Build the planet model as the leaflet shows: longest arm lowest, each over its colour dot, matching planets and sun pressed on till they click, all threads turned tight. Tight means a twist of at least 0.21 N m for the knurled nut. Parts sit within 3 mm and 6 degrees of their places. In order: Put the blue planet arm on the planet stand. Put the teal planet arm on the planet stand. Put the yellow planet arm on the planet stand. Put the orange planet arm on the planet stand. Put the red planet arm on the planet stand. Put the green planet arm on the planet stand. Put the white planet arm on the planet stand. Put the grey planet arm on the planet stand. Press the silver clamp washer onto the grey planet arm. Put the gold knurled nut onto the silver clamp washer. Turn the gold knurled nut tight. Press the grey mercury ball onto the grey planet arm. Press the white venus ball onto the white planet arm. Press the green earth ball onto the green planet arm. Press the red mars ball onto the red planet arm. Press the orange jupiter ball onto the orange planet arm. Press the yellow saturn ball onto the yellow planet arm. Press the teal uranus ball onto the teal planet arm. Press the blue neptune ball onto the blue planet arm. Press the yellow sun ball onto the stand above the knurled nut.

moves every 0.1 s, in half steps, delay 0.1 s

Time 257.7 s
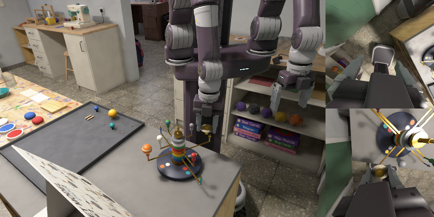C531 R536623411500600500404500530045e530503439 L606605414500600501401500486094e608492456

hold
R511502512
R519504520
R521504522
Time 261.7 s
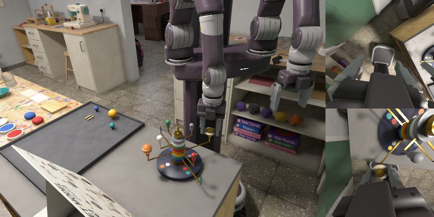C531 R540630415500600500405500530044e533507437 L605605414500600501401500486094e608492455

hold
R499510504
R499504504
R499496504
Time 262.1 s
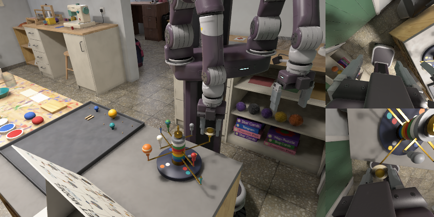C531 R540630415500600500405500530044e533507437 L606605414500600501401500486094e608492455

R499494504
R499492504
hold
hold
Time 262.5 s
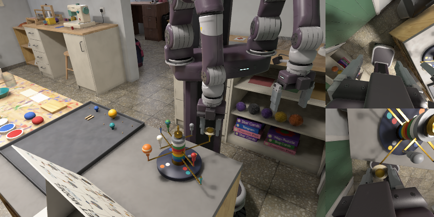C531 R540630416500600500405500530043e533507438 L606605413500600501401500486094e608492456

hold
R500498502
hold
hold
hold
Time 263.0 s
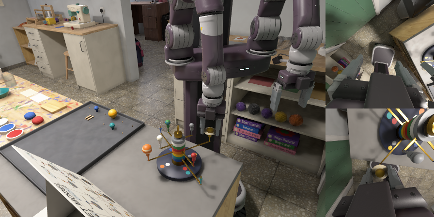C531 R540630416500600500405500530043e533507438 L605605414500600501401500486094e608492456

R500498502500500500514
hold
hold
hold
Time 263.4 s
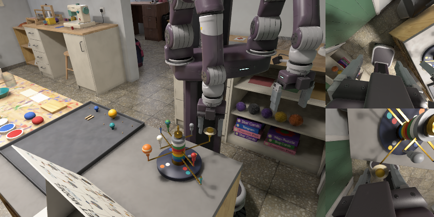C531 R540629416500600500404500530057e533507438 L606605414500600501401500486094e608492456

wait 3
R499482502
R497464505
R484446510
R463438519
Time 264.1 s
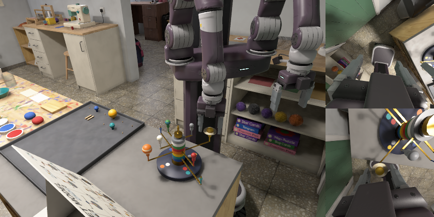C531 R539625416500600500404500530057e531502442 L606605414500600501401500486094e608492456

R432450532
R404472545
R385490551
R377496555
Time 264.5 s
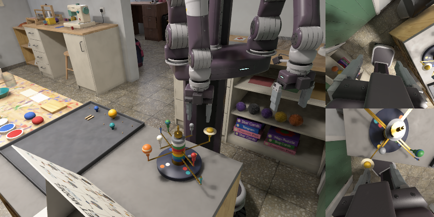C531 R524616423501600500404501529057e519494450 L606605414500600501401500486094e608492456

R374498560
R375498562
R372500560
R372500560
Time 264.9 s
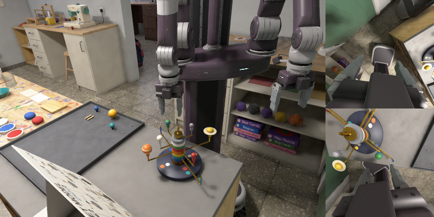C531 R498616434502600499404502529057e504493456 L605605414500600501401500486094e608492455

R373500562
R373502562
R373510562
R375522562
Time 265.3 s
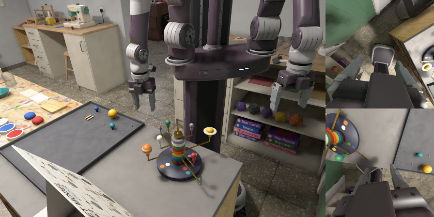C531 R472616446502600499404502530057e488495463 L605605414500600501401500486094e608492456

R380544559
R387564555
R397578551
R408582548
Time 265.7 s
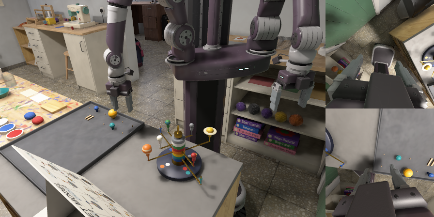C531 R448627457502600499404502530057e469508467 L605605414500600501401500486094e608492456

R430566537
R454544525
R478520513
hold
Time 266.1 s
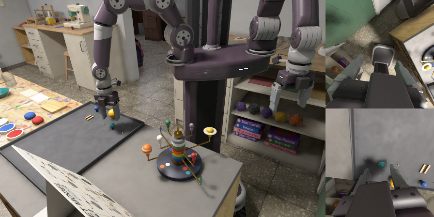C531 R435639463501600500404501530057e460518470 L605605414500600501401500486094e608492456

R500500502
hold
hold
hold
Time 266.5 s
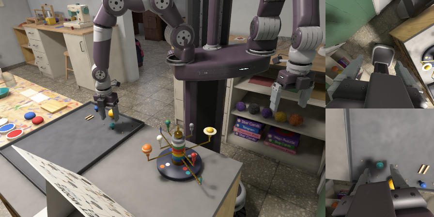C531 R434639463500600500404500530057e460518469 L605605414500600501401500486094e608492456

R502514501500500500481
R502530501
R502540501
R502540501
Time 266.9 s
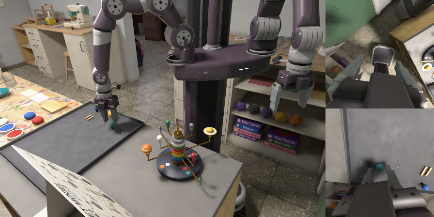C531 R434645463501600500404501530038e457523469 L605605414500600501401500486094e608492456

R502532501499500502500
R502520501
R500508502
hold
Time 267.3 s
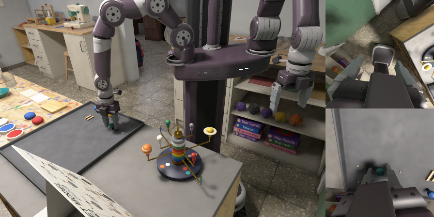C531 R434650463500600500404500530038e456527469 L605605414500600501401500486094e608492456

hold
R502498500
R502498500500500500461
hold
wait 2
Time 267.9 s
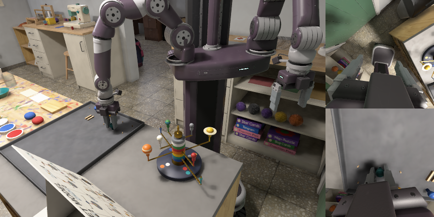C531 R434650463500600500404500530023e456527468 L605605414500600501401500486094e608492456

hold
hold
R502482501
R502464501
R503434495
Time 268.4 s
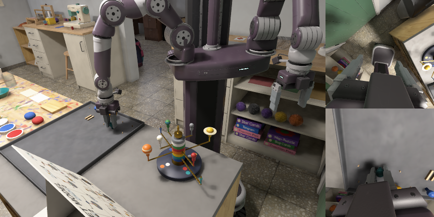C531 R434647463499600500404500530022e457524469 L605605414500600501401500486094e608492456

R509408484
R518390461
R531386437
R540388417
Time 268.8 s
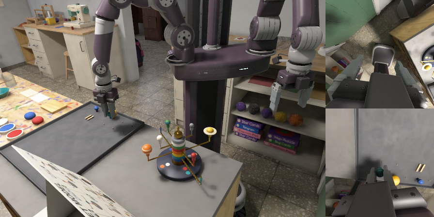C531 R438626456499600500405499530022e468507466 L605605414500600501401500486094e608492455

R546396407
R552402404
R557410403
R566428396
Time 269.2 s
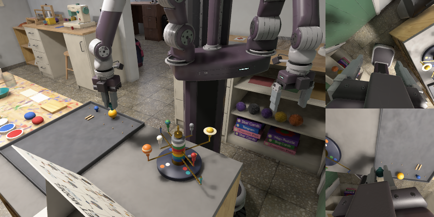C531 R448606436498600501405498530022e484495461 L605605414500600501401500486094e608492455

R578448392
R585472388
R589490389
R596498392
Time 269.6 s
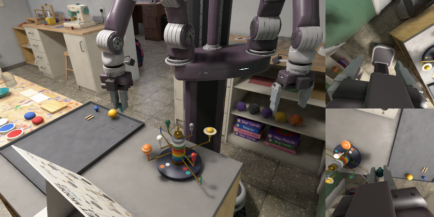C531 R465599414499600501405498530022e494493452 L605605414500600501401500486094e608492456

R601498395
R606500398
R609504403
R612518408
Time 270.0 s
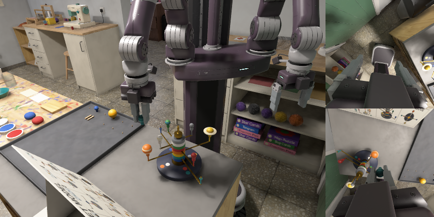C531 R485600392499600501405499530022e503496441 L605605414500600501401500486094e608492456

R612540417
R608562426
R602578435
R599588442
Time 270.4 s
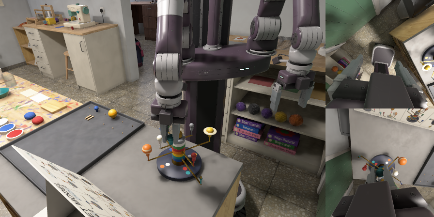C531 R507611376499600501405499530022e513508427 L605605414500600501401500486094e608492456

R595586449
R575568462
R550546476
R526522490
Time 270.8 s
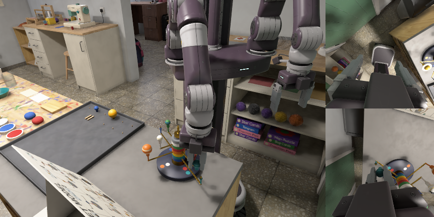C531 R523626368499600501405499530022e521521418 L606605413500600501401500486094e608492456

hold
hold
hold
R500504502
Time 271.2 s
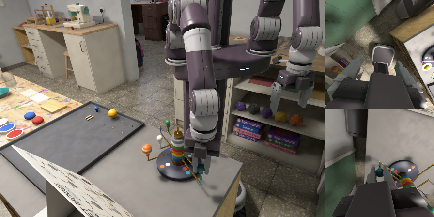C531 R524627367500600500405500530022e522522418 L605605414500600501401500486094e608492456

R500510502
R500514502
R500516500
R500516500
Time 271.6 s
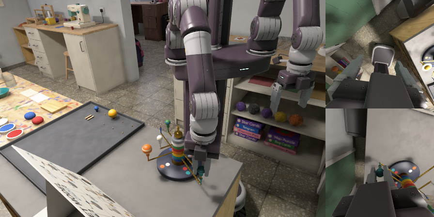C531 R524630367500600500405500530022e522524417 L605605414500600501401500486094e608492456

R500512502
R500506502
hold
R500498502
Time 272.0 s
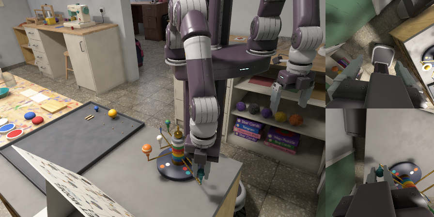C531 R524632367500600500405500530022e522526416 L605605414500600501401500486094e608492456

hold
R500498502
R500504502
R500510502
R500514502
R500518502
